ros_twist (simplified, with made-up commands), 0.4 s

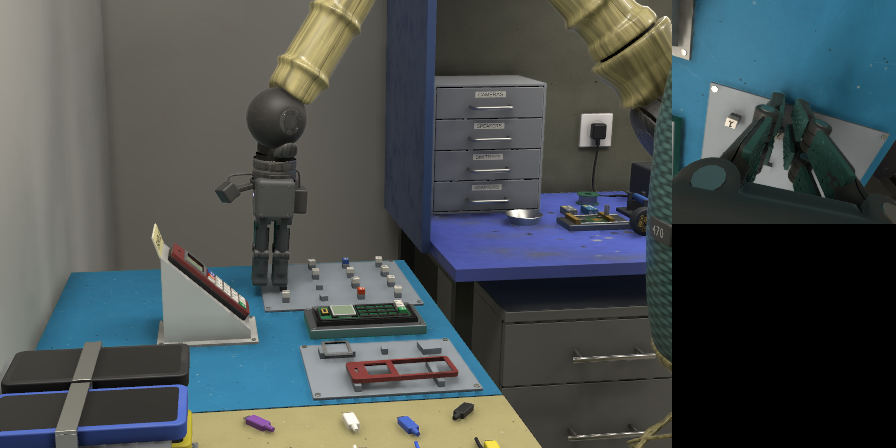R 706 -206 30, 6 0 -100, 3 -100 0, 11. Camera 754 1124 440, -11 -96 -25, -99 11 0

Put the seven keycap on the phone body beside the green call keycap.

twist: {linear: {x: -0.009, y: 0.011, z: 0.031}, angular: {x: 0.00, y: 0.00, z: 0.00}}
gripper: {position: 0.006}
